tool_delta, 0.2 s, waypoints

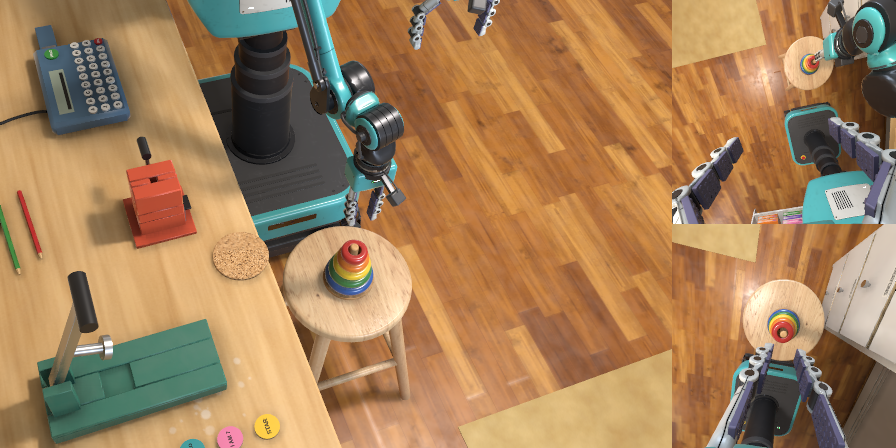R 165 1256 893, 0 100 0, -93 0 -36, 33. L 285 946 1063, 0 100 0, -93 0 -36, 116. Camera 1964, 7 82 56, 100 -9 0

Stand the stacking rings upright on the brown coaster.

R500500507 L500500506500500500500
